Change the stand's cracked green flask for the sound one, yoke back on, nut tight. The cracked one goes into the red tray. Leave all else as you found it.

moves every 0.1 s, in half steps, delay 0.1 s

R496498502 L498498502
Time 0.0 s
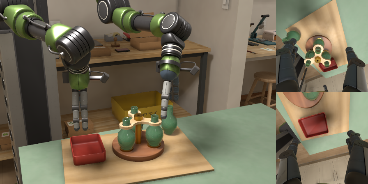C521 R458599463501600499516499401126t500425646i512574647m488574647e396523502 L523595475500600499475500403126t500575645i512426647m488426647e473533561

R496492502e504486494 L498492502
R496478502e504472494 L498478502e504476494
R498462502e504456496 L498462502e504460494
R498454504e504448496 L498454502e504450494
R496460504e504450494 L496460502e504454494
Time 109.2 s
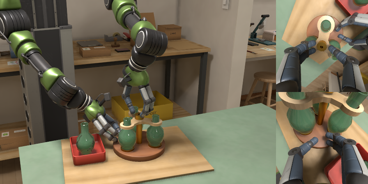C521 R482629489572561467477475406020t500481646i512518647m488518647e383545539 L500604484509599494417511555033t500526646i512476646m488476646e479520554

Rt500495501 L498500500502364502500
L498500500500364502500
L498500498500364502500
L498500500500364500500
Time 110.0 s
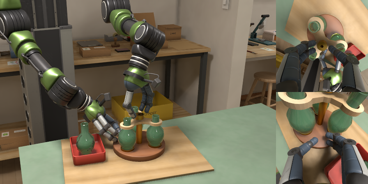C521 R482629489572561466477475406020t500481645i512518647m488518647e383545539 L500604484506599510443511418033t500526646i512476646m488476646e474534571

L498510498498424500500t500496500i500504500m500503500
L500512500498458500500t500495500m500504500
L500512500t500495500i500504500m500504500
Lt500495500i500504500m500504500
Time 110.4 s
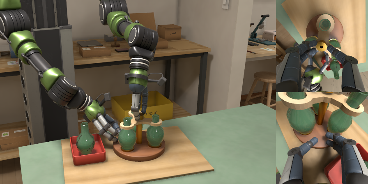C521 R482629489572561466477475406020t500481645i512518647m488518647e383545539 L500606484501599510482510402027t500522646i512479646m488479646e471537575

L498502502500498500500t500495500i500504500m500504500
Lt500500499i500499500m500504500
Lt500496498i500503499m500502499
Lt500491496i500507498m500505498
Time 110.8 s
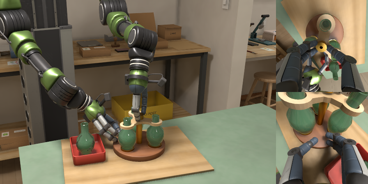C521 R482629489572561466477475406020t500481645i512518647m488518647e383545539 L500606484501599510483510402024t500521646i512480647m488481647e471537575

L500500500t500486495i500510497m500507497
Lt500489497i500507498m500506498
Lt500490497
Rt500496502 L500500502500524500500
L498500502500566500500t500491497
L498500504500608500500
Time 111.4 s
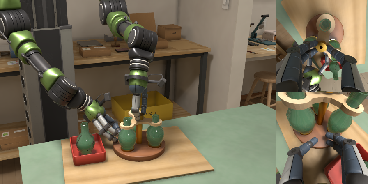C521 R482629489572561466477475406020t500481645i512518647m488518647e383545539 L500607484501599510481510402021t500519645i512481646m488482646e471537575

L498500504500632500500t500490497i500508497
L498500502498640502500t500489496i500509497m500506498
L498500502498642502500t500487496i500510497m500507498
L498500502498644502500t500487495i500511496
